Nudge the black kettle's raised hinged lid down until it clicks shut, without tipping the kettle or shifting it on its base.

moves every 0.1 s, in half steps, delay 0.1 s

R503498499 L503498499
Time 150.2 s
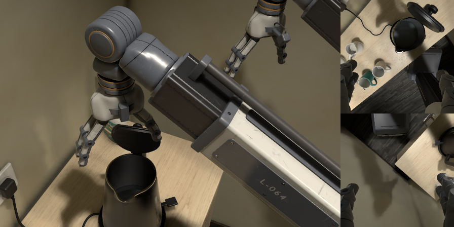C543 R564640447500600499408500461126t500425646i512574647m488574647e581589432 L487641379499600500592500539126t500575645i512426647m488426647e508590368

L509498517500504500500
L519498540500510500500
L530498570500518500500
L538502591500526500500
L545506603500530500500
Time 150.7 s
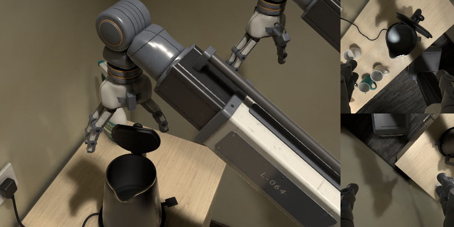C543 R564640447501600499408500461126t500425646i512574647m488574647e581589432 L491641388500600500595500530126t500575645i512426647m488426647e510590374

L546510606500530500500
L544516605501528498500
L542528601503528499500
L538548588503530499500
L534572570502530501500
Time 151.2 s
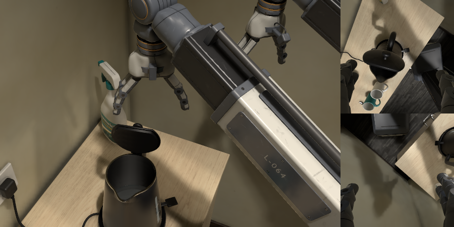C543 R564640447501600499408500461126t500425646i512574647m488574647e581589432 L502646415500600500600500505126t500575645i512426647m488426647e517593396

L524580539500526500500
L511572504501520498500
L503548486503512499500
hold
hold
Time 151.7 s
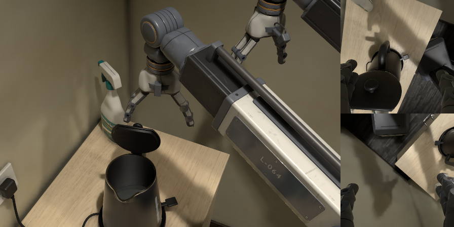C543 R564640447500600499408500461126t500425646i512574647m488574647e581589432 L505663420500600500599500487126t500575645i512426647m488426647e521607402

L501496498500500500500
hold
L499498493
L495496472
L492494449
L490496437
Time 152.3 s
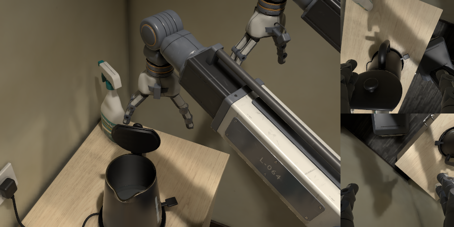C543 R564640447500600499408500461126t500425646i512574647m488574647e581589432 L505663418500600500599500487126t500575645i512426647m488426647e521608400

L492500436497500501500
L491508435
L492518436
L493532439500500500500
L494542446
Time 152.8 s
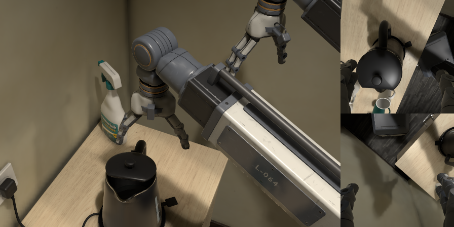C543 R564640447500600499408500461126t500425646i512574647m488574647e581589432 L502664404500600499599500487126t500575645i512426647m488426647e520610386

L494552453
L497558461
L498554476
L500544491
L501540498
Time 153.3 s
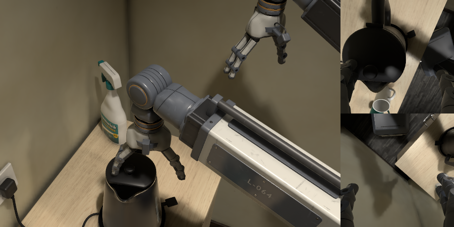C543 R564640447500600499408500461126t500425646i512574647m488574647e581589432 L500678392500600500599500487126t500575645i512426647m488426647e520620377

L503542499
L500538500
Li500506503m500504502
Li500508504
Li500509505m500507503
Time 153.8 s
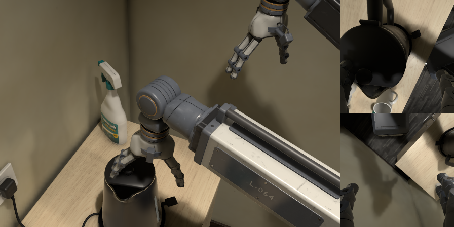C543 R565640446500600499408500461126t500425646i512574647m488574647e581589432 L500682392493600501599507488126t500575645i512420644m488421644e523624376

Li500511505m500508503
L505520496i500512505m500509504
L505500496i500513505m500509504
L505474496i500512505m500508504
L503442499i500509504
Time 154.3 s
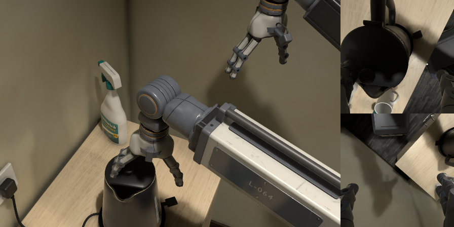C543 R564640446500600499408500461126t500425646i512574647m488574647e581589432 L500681392493600501599508488126t500575645i512426646m488427647e523623376

L502410501m500502501
L502394501i500497499m500497499
L501400498i500493498m500496498
L500418500i500493497m500496498
L503440499
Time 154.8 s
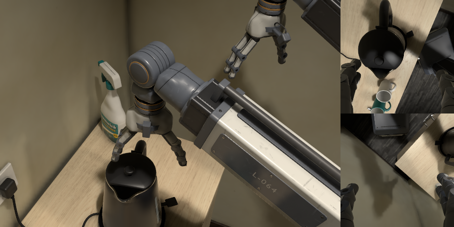C543 R564640447500600499408500461126t500425646i512574647m488574647e581589432 L500662392499600500599501487126t500575646i512430648m488428648e520608377

L503468499
hold
hold
hold
hold
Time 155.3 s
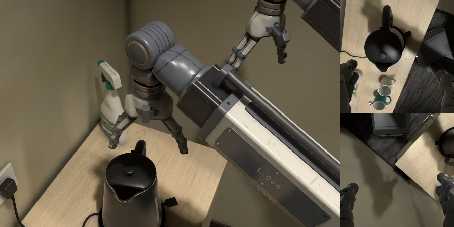C543 R564640447500600499408500461126t500425646i512574647m488574647e581589432 L500654392500600499599500487126t500575645i512426646m488426647e519601378

L503498499
L503496499
hold
hold
hold
hold
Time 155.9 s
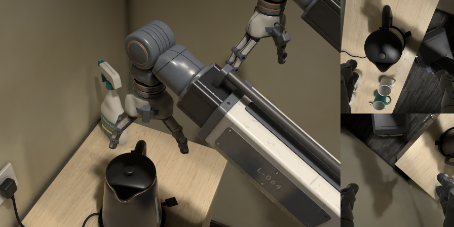C543 R564640447500600499408500461126t500425646i512574647m488574647e581589432 L500654392500600499599500487126t500575645i512426646m488426647e519601378

hold
hold
hold
hold
hold
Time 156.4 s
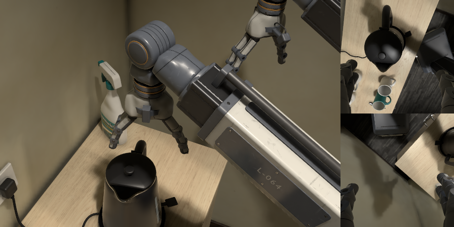C543 R564640447500600499408500461126t500425646i512574647m488574647e581589432 L500654392500600499599500487126t500575645i512426646m488426647e519601378

done
